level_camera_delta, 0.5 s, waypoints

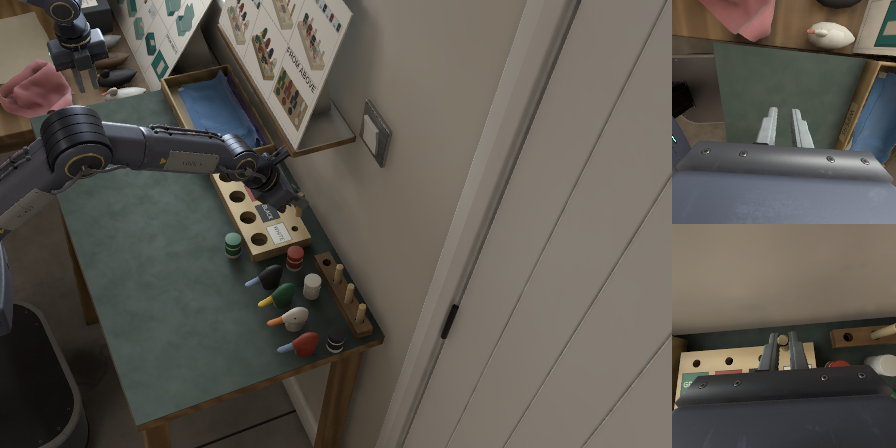R 65 1265 1116, 58 77 27, 43 0 -90, 12. L -404 1232 1372, 8 100 4, 90 -9 43, 18. Base. Camera 1362, 8 76 64, 99 -11 0

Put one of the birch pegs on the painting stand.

R439502603500500500488 L500500499500500500499 B500500500
